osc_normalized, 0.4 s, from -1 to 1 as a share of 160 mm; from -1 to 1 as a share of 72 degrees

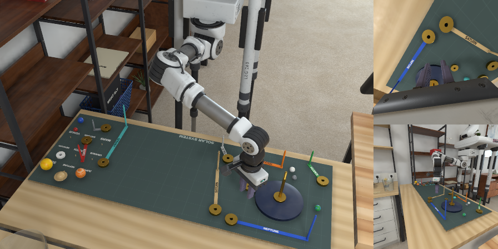R 742 267 111, 0 1 -100, -63 -77 0, 25. Base. Camera 1542 305 1086, -72 -21 -66, -29 96 0

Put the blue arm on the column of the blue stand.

[0.220, 0.028, -0.221, 0.000, 0.005, -0.458, 0.54, 0.000, 0.000, 0.000]
